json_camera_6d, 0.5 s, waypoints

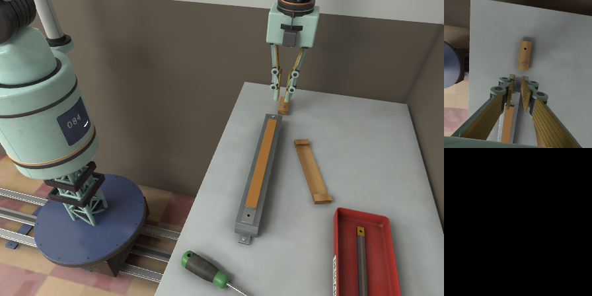R 180 -166 916, 0 73 68, 96 18 -20, 18. Camera 600, -1 -73 -68
{"arm": {"position": [0.180, -0.166, 0.916], "rotation": [0.266, -0.655, 0.707, 0.964, 0.179, -0.197], "gripper": 0.018}}

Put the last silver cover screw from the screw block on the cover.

{"arm": {"position": [0.198, -0.162, 0.967], "rotation": [0.259, -0.662, 0.704, 0.966, 0.174, -0.191], "gripper": 0.018}}
